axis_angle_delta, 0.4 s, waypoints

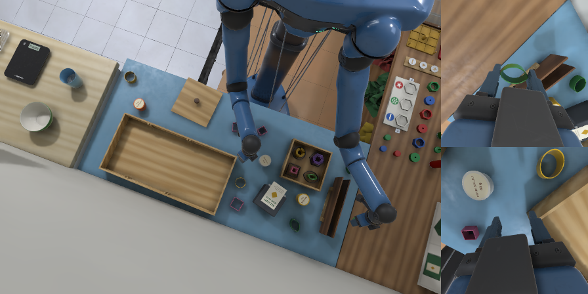R 471 10 99, 8 5 -100, 85 -53 4, 59. L 578 589 138, 21 15 -97, 59 -81 0, 56. Base. Camera 655 -63 1371, -14 -5 -99, -35 94 0

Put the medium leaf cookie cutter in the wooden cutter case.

right position: -12.8 3.1 -3.1; rotation: 0.68 -0.28 -0.67 10.7; gripper: 5.0
left position: -7.2 -12.3 0.0; rotation: 0.01 0.01 -1.00 19.7; gripper: 4.6
base: 0.0 0.0 0.0
